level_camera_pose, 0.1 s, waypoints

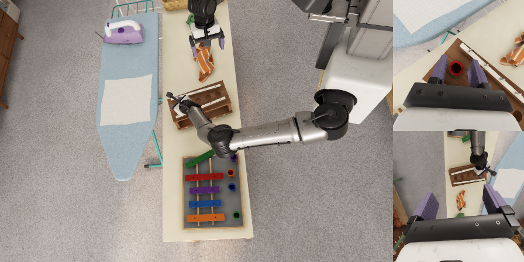R -111 883 685, -3 97 -26, -96 -10 -27, 94. L -331 1309 685, -56 64 53, 68 0 73, 46. Base. Camera 1483, -16 92 37, 99 17 0
R472721421497597474404490473094 L417827421444564553568500573046 B500500500

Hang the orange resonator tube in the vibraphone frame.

L423824414445564554569500572056
